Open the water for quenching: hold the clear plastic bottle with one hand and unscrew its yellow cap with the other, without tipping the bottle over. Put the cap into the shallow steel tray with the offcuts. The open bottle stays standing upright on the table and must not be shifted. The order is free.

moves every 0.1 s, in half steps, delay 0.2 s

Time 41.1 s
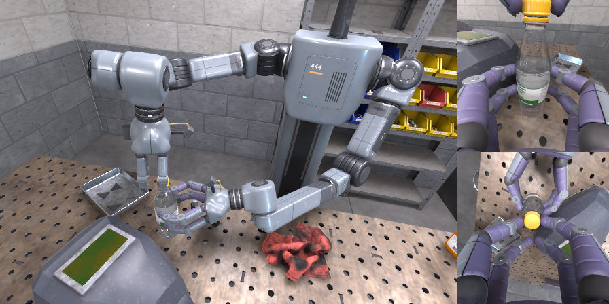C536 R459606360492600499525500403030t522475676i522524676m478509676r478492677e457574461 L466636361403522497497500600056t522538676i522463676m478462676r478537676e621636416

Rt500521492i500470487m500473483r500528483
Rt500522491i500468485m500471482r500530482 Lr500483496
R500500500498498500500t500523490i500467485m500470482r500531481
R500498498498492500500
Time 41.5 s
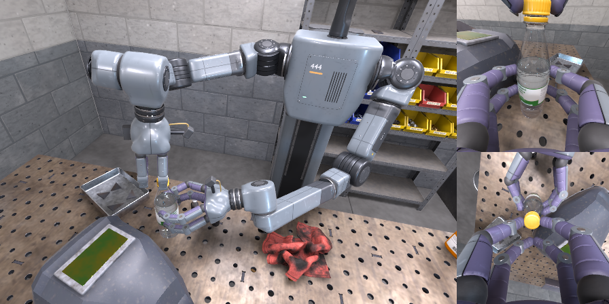C536 R459607360492600499525501403025t522477675i522521675m478507675r478494675e457574461 L466636361403522497497500600052t522536675i522465675m478464675r478535675e621636416

R502498498500482500500
R503498493500470500500r500530482
R505498491500458500500
R507498491500444500500
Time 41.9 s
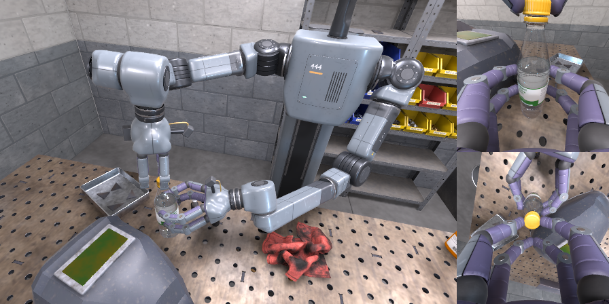C536 R459607359492600497534500406025t522477675i522521675m478507675r478494675e457574461 L466636361403523497497500600051t522536675i522465675m478465675r478535675e621636416

R509498491500432500500
R511498490500418500500
R515498490500408500500
R517498493500402500500
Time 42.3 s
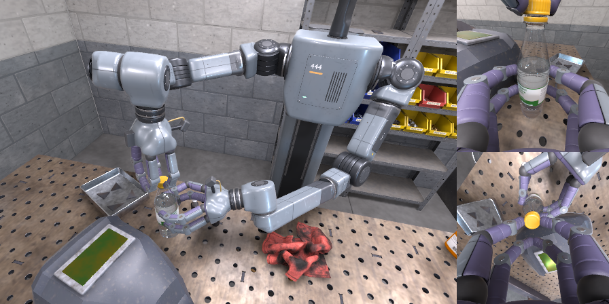C536 R461607357494600494571500430025t523477675i522521675m478507675r478494675e457574461 L466636361403522497496500600051t522536675i522465675m478465675r478535675e622636416

R519498495500398500500
R520498499500396500500
R521498503500396500500
R519498505500396500500
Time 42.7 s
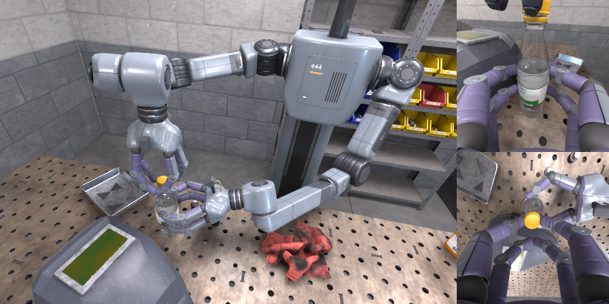C536 R465606355499600492600500497025t522477675i522521675m478507675r478494675e457573461 L466636361403522497497500600051t522536675i522465675m478465675r478535675e621636416

R520498509502396500500
R516498512502396500500
R514498514500396498500
R511498516500398500500e495478507
